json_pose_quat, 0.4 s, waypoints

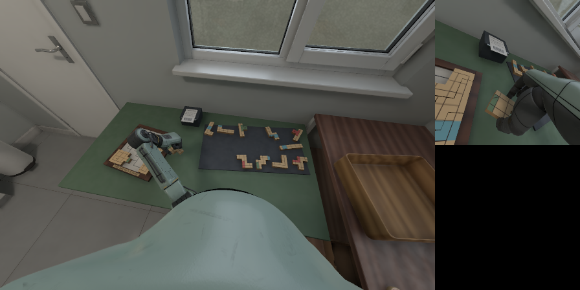R 535 318 73, 1 -1 -100, 80 -60 1, 32, tips 20 21 149, 20 91 150, 8 54 76, -13 51 67. Base. Camera 102 9 781, 57 7 -82, 13 -99 0
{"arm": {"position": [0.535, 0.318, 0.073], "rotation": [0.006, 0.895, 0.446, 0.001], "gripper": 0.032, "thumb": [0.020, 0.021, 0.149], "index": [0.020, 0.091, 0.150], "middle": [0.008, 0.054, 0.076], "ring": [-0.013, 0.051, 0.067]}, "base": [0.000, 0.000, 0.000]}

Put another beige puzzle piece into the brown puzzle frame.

{"arm": {"position": [0.469, 0.463, 0.067], "rotation": [0.002, 0.808, 0.589, 0.004], "gripper": 0.017, "thumb": [0.021, 0.042, 0.145], "index": [0.023, 0.070, 0.146], "middle": [0.008, 0.053, 0.076]}}
